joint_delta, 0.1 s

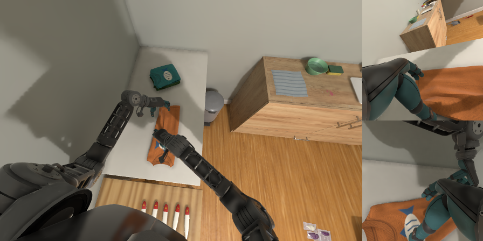R joints 27 6 -76 94 28 -57 11, 295 197 90, -12 5 -99, 39 92 0, 88, tips 15 -5 125, 23 98 125, 6 98 126, -10 40 66. L joints -6 18 8 101 47 -71 -39, 454 298 79, -6 -9 -99, -83 56 0, 88, tips 15 5 124, 24 -98 125, 6 -98 125, -10 -40 66. Torso joints 497. Base. Camera 209 26 834, 31 17 -93, 47 -88 0

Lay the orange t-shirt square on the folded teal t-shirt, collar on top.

R478504528502452498564501t500500500i500500500m500500500r500500501 L464474516538466523556499t500500501i500499500m500500500r500500500 B500500500
